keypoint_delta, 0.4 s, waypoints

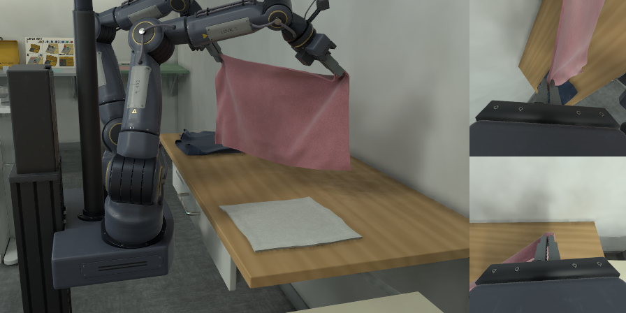R 261 126 1225, 73 61 30, 38 0 -93, 3. L -45 126 1511, 48 76 44, -49 64 -59, 3. Base. Camera 1354, 1 28 96, 100 -3 0

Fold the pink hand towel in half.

R500500500503500496499500504 L500500498503496503498502498 B500500500
